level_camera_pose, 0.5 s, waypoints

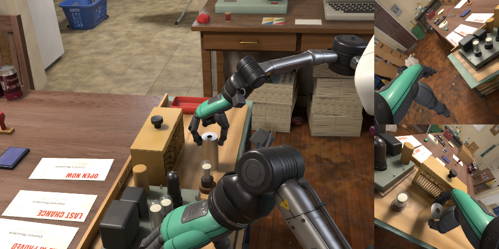R 20 653 1005, -1 100 0, -98 -1 22, 39, tips 16 20 124, 24 74 125, 6 74 125, -10 43 55, -22 42 50. L -23 502 446, 0 100 0, 97 0 -23, 96, tips 15 12 123, 21 -106 124, 4 -106 125, -13 -107 122, -28 -104 102. Base. Camera 749, -3 51 86, 100 6 0
R505663501499600500402499522039t500500500i500500500m500500500r500500500l500500500 L494626362500600500597500477096t500500500i500500500m500500500r500500500l500500500 B500500500

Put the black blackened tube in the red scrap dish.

R505664501499600500402499522050t500494500i500504500m500506500r500499505l500499504
